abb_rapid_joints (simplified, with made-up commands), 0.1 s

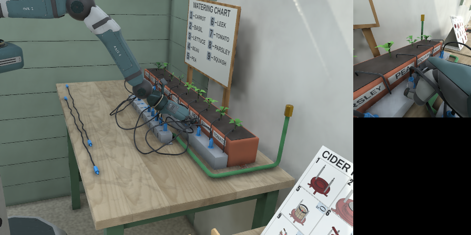R joints 60 76 73 -22 58, 462 -618 878, 67 -13 -73, -21 -98 -2, 2, tips 19 34 106, 19 59 108, 7 45 63. Torso joints 771. Base. Camera -661 -1162 1427, 81 43 -39, 49 -87 6
MoveAbsJ [59.7,75.5,73.4,-22.3,57.7], v10, fine, tool0;
g_MoveTo 2.5;
Set_thumb [19.0,34.1,106.3];
Set_index [18.5,58.5,108.0];
Set_middle [6.5,44.7,62.6];
Set_torso [771.4];
Set_base [0.0,0.0,0.0];

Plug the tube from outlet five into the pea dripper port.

MoveAbsJ [59.8,75.3,73.4,-21.3,57.9], v50, fine, tool0;
g_MoveTo 0.0;
Set_thumb [20.0,50.1,97.3];
Set_index [21.5,43.5,99.0];
Set_middle [6.5,44.7,65.6];
